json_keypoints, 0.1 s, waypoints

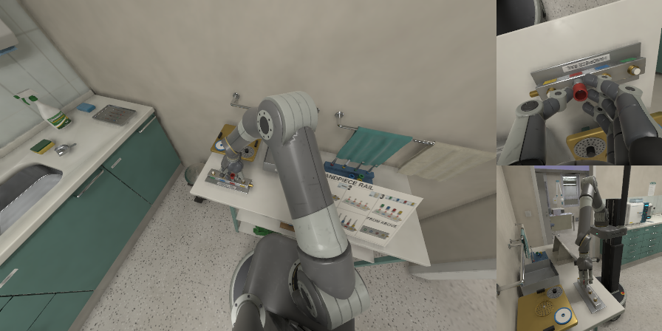R 450 425 90, 3 9 -100, 27 96 10, 23, tips 0 -22 175, 30 15 176, 0 24 178, -30 18 177. Base. Camera 8 180 903, 54 19 -82, 33 -95 0
{"arm": {"points": [447.2, 414.1, 209.9, 444.7, 404.6, 88.4, 456.3, 445.4, 92.5], "thumb": [0.0, -21.8, 174.9], "index": [30.3, 15.4, 176.5], "middle": [0.0, 24.1, 178.1], "ring": [-30.3, 17.9, 176.9]}, "base": [0.0, 0.0, 0.000]}

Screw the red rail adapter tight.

{"arm": {"points": [436.6, 422.2, 209.6, 434.2, 421.5, 88.8, 460.1, 431.5, 91.5], "thumb": [0.0, -16.0, 172.9], "index": [30.3, 15.3, 176.5], "middle": [0.0, 16.8, 176.1], "ring": [-30.3, 18.3, 176.7]}}
